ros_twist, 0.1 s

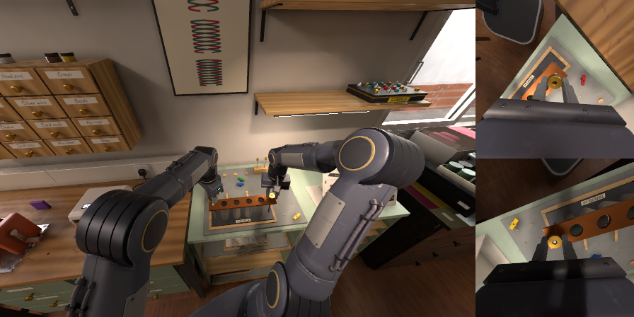R 369 -394 154, 0 0 -100, 59 81 0, 27. L 464 -149 181, 0 0 -100, 97 26 0, 29. Base. Camera 47 -43 738, 68 -37 -63, -48 -88 0

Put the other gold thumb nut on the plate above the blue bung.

right_twist: {linear: {x: 0.000, y: 0.000, z: 0.000}, angular: {x: 0.00, y: 0.00, z: 0.00}}
right_gripper: {position: 0.021}
left_twist: {linear: {x: 0.008, y: -0.007, z: -0.046}, angular: {x: 0.00, y: 0.00, z: 0.00}}
left_gripper: {position: 0.021}
cmd_vel: {linear: {x: 0.000, y: 0.000}, angular: {z: 0.00}}
